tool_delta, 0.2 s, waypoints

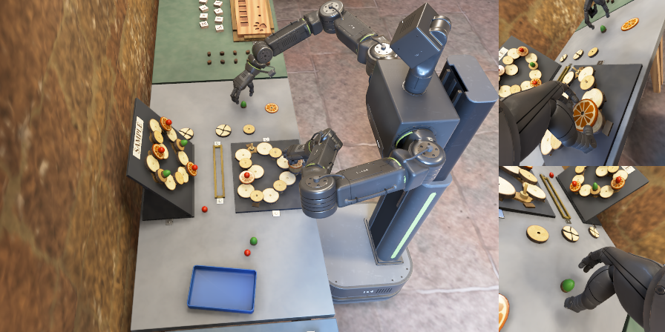R -17 1207 1255, 0 100 0, -82 0 -57, 57, tips 13 4 104, 20 74 106, 5 74 106, -8 34 55, -18 33 50. L 172 1196 913, 0 100 0, 91 0 -42, 30, tips 13 -11 91, 12 -71 92, 5 -38 53, -8 -36 47, -18 -35 42. Base. Camera 1259, 0 80 60, 100 -1 0

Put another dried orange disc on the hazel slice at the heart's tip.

R502501500500500500501t500499500i500500500m500500500l500500500 L499502501500500500485t500494499i500509498m500500501r500501501l500500500
